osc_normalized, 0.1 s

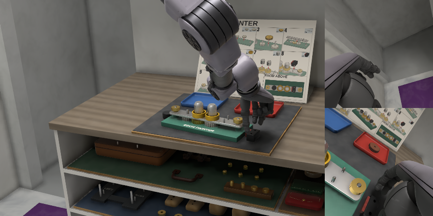R 269 -562 56, 0 1 -100, 87 -49 0, 52, tips 15 13 124, 24 80 125, 5 81 125, -11 40 66, -27 38 59. L 592 425 230, 0 0 -100, -100 0 0, 96, tips 15 12 123, 26 -105 124, 5 -106 125, -16 -106 122, -40 -102 103. Base. Camera -985 -478 599, 92 13 -36, 11 -99 -7

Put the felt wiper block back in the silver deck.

[-0.003, -0.002, -0.020, 0.000, 0.000, 0.000, -0.09, 0.000, 0.000, 0.000, 0.000, 0.000, 0.000, 0.000, 0.000, 0.000, 0.000, 0.000, 0.000, 0.000, 0.000, 0.000, 0.000, 0.000, 0.000, 0.000, 0.000, 0.000, -1.00, 0.000, 0.000, 0.000, 0.000, 0.000, 0.000, 0.000, 0.000, 0.000, 0.000, 0.000, 0.000, 0.000, 0.000, 0.000, 0.000, 0.000, 0.000]
